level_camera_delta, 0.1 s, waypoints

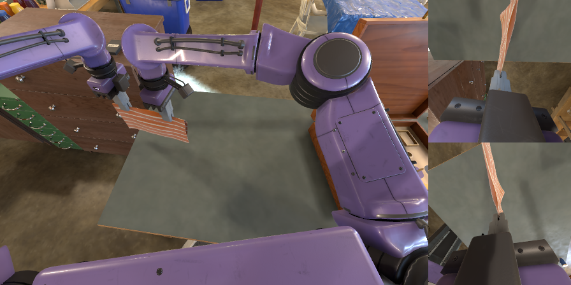R -140 408 356, 0 100 0, 29 0 96, 2. L -282 409 400, 0 100 0, -29 0 -96, 2. Base. Camera 582, 0 84 54, 100 0 0

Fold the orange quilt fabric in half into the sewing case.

R480490440499502500501 L480490450500502500501 B501500500
